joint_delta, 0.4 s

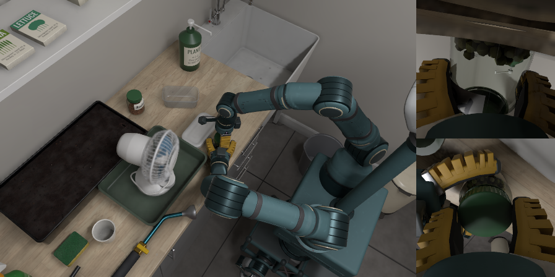R joints -57 51 -45 99 19 50 146, 521 28 104, 0 0 -100, 68 -74 0, 54. L joints 20 49 13 125 107 53 -7, 523 25 55, 47 -87 -14, 88 48 0, 66. Torso joints 124. Camera 248 665 1145, 25 -48 -84, -83 -56 7

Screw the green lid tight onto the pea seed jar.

R486512478500525505575490 L500500499505515498489489
